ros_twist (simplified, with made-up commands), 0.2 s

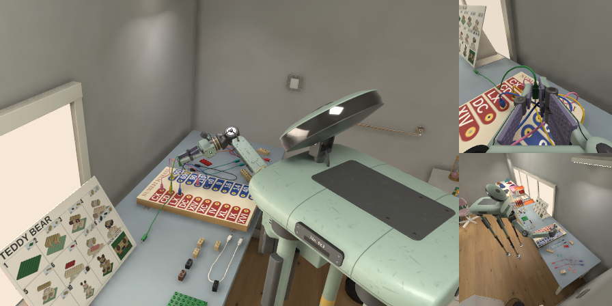R 904 -78 933, 28 88 -38, 96 -28 6, 11. Base. Camera -331 706 1749, 67 -57 -47, -62 -79 7

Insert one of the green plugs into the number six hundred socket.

twist: {linear: {x: 0.041, y: -0.041, z: -0.152}, angular: {x: 0.40, y: 0.00, z: -0.19}}
gripper: {position: 0.000}
cmd_vel: {linear: {x: 0.000, y: 0.000}, angular: {z: 0.00}}
